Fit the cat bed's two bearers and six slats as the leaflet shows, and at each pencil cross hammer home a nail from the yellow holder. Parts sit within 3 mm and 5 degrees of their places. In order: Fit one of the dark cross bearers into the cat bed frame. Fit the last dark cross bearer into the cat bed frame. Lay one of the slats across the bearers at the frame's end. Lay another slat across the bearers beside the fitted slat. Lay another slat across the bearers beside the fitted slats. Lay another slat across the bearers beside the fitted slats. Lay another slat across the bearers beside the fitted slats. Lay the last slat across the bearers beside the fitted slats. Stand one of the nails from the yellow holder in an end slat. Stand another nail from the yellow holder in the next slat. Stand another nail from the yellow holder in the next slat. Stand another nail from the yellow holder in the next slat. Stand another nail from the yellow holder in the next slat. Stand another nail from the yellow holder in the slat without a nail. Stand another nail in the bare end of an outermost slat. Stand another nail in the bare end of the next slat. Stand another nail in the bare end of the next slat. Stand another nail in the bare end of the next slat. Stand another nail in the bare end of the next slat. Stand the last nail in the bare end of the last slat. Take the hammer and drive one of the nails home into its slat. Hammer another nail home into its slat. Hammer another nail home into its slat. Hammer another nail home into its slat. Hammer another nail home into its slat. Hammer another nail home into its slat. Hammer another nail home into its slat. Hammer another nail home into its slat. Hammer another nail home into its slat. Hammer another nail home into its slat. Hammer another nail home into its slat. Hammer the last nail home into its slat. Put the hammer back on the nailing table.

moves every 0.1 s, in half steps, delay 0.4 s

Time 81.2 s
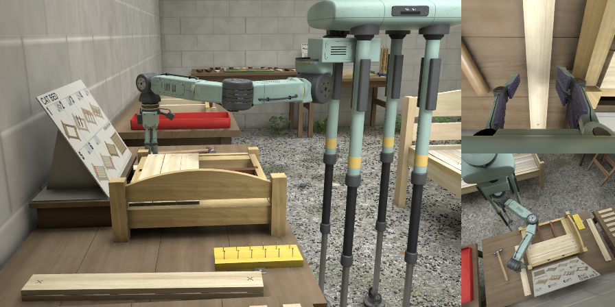C515 R431607642500600500507500400068e508549595

R502528500
R502516500
R500506500
hold
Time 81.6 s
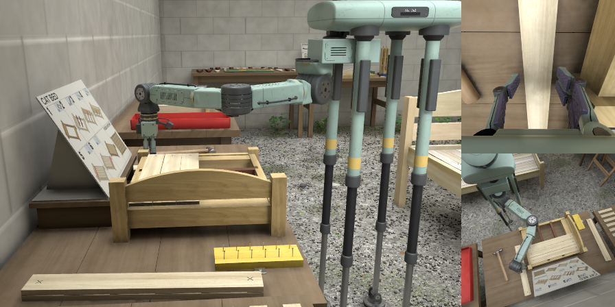C515 R430615642500600500507500400068e508553596

R500500500500500500477
R500500500
hold
hold
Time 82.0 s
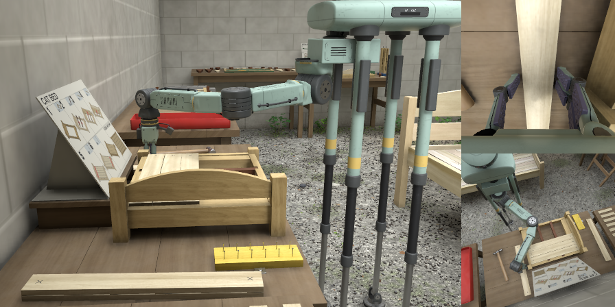C515 R430619642500600500507500400068e508555596

hold
hold
hold
hold
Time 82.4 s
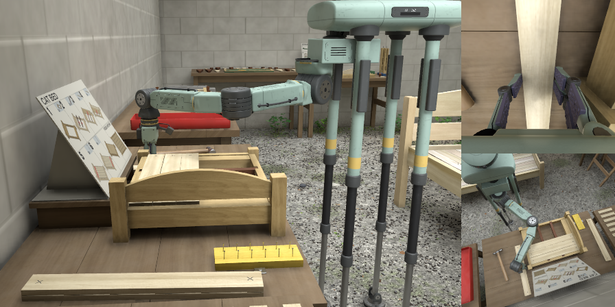C515 R430619642500600500507500400057e508555596

R500484500
R502466500
R510448500e506470491
R524438500
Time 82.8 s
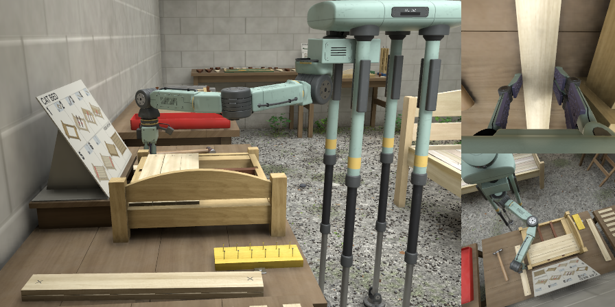C515 R430619642500600500507500400056e508555596

R547430499
R571428497e541462458
R585428497e550464451
R588430494e552468454
